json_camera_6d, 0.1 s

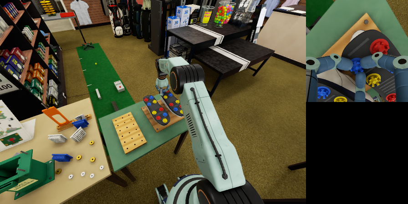R 72 -71 910, 6 67 74, 73 47 -49, 18, tips 0 -17 131, 16 6 132, -12 14 132. Base. Camera 773, 0 -65 -76
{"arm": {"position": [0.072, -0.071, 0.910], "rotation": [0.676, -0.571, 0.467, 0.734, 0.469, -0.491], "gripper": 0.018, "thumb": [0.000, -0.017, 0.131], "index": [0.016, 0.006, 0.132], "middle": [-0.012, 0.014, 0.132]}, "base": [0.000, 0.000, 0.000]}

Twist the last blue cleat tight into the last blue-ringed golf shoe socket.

{"arm": {"position": [0.071, -0.074, 0.908], "rotation": [0.677, -0.571, 0.464, 0.733, 0.471, -0.490], "gripper": 0.003, "thumb": [0.000, -0.011, 0.128], "index": [0.002, 0.004, 0.124], "middle": [-0.003, 0.002, 0.123]}, "base": [0.000, 0.000, 0.000]}
